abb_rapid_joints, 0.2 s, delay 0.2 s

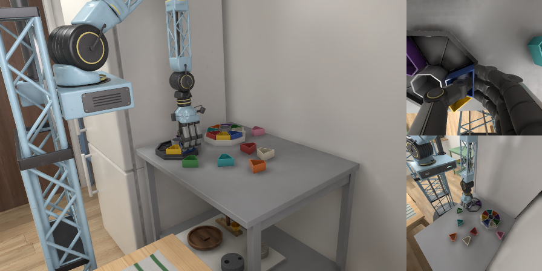R joints -21 50 -3 134 17 -3 89, 461 115 58, -1 -6 -100, 6 -100 6, 0, tips 0 -13 175, 30 7 178, 0 8 178, -30 9 178. Torso joints 672. Camera -128 -1081 579, 46 82 -34, 86 -50 -6
MoveAbsJ [-21.0,50.3,-3.0,133.6,17.3,-2.6,88.6], vmax, fine, tool0;
g_MoveTo 0.0;
Set_thumb [0.0,-13.2,175.2];
Set_index [30.3,6.9,177.8];
Set_middle [0.0,7.8,178.2];
Set_ring [-30.3,9.3,177.5];
Set_torso [671.7];

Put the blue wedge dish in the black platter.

MoveAbsJ [-20.6,51.5,-2.5,133.2,17.3,-3.5,88.5], vmax, fine, tool0;
g_MoveTo 0.5;
Set_thumb [0.0,-0.6,169.8];
Set_index [30.3,0.5,175.2];
Set_middle [0.0,-1.0,174.3];
Set_ring [-30.3,3.5,174.9];
